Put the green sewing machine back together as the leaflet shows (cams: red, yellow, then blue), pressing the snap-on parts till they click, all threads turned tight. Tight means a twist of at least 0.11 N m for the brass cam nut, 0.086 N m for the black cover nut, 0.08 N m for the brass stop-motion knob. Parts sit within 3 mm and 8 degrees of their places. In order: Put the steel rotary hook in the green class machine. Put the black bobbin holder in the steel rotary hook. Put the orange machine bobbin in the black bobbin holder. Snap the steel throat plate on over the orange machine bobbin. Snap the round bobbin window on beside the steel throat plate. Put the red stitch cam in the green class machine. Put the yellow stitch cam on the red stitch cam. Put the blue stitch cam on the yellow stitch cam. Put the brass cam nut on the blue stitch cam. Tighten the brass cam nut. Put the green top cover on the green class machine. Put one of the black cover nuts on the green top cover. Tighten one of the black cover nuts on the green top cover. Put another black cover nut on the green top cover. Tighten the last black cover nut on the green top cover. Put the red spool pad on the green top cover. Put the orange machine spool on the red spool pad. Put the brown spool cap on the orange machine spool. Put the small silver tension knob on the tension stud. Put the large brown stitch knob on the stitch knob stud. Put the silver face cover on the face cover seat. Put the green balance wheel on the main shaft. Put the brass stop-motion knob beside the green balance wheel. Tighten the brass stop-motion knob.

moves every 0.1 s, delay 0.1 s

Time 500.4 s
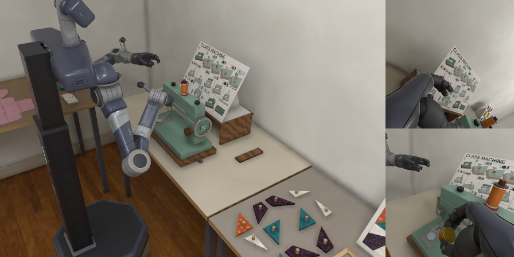C534 R461719620467583545553477582026t515527624i523567625m506569625r490542556l478541551e444719509 L443699703555500416416498445062t515492625i524415626m506415626r490460566l478461560e334724687

R535499457509502513500
R536500459509502513500
R537502461509503514500
R538504462509503515500e502500500
R538506464509503515500e509497500
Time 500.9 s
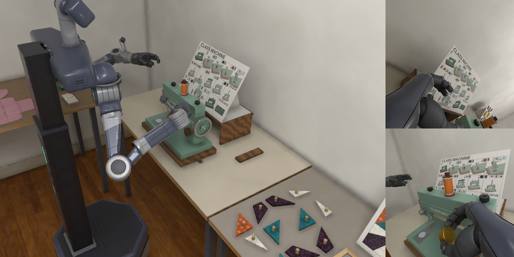C534 R480718598451563560562477575026t514527624i523567625m506569625r490542556l478541551e431720504 L444699703555500416416498445062t515492625i524415626m506415626r490460566l478461560e334724687

R539507467509504515500e514496501
R539509471509504515500t501516496i500492498m500489496r499501500e518497503
R539511475508505515500e522496505
R539514481508505515500e524496508
R538516487508505515500
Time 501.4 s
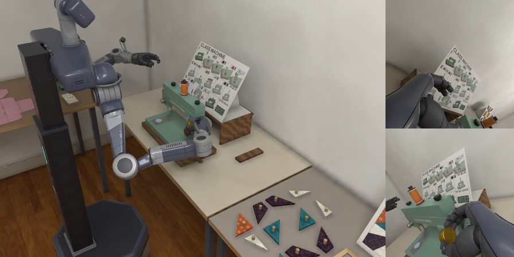C534 R504722580441533574574486565026t514526624i524566625m507569625r490543556l478542551e442718507 L444699703555500416416498445062t515492625i524415626m506415626r490460566l478461560e334724687

R533518497508505515500
R526520506508506514500
R516520514507506512500
R507517518506505510500
R500511516504503507500
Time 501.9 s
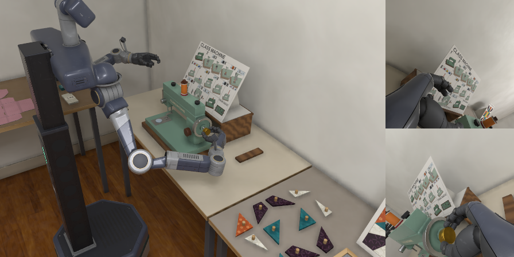C534 R518731581443508582582496557026t514526624i524566625m507569625r490543556l478542551e450720514 L444699703555500416416498445062t515492625i524415626m506415626r490460566l478461560e334724687

R497507512502502504500
R497503506
hold
Rt503518495i498494498
hold
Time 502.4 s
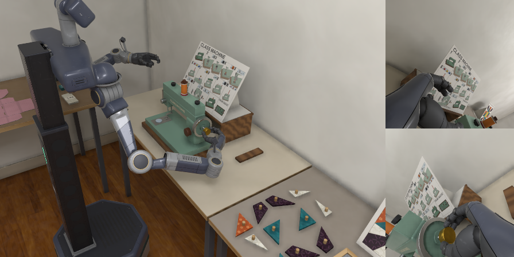C534 R518734587446500584584500554026t514526624i524566625m507569625r490543556l478542551e449723518 L444699703555500416416498445062t515492625i524415626m506415626r490460566l478461560e334724687

hold
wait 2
R498499500
hold
hold
R499499500
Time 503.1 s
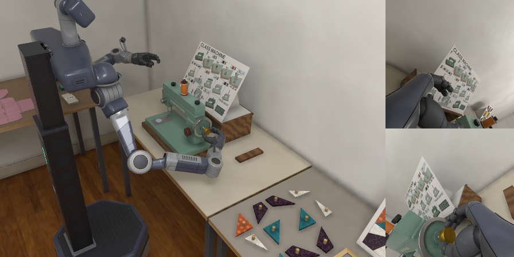C534 R518734587446500584584500554026t515526624i523566625m507568625r490543556l478542551e449723517 L444699703555500416416498445062t515492625i524415626m506415626r490460566l478461560e334724687

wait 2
R498498501e501498498
R498498503e500499498
R497498504e499501500
R496498505501500501500e498502501
R496498505
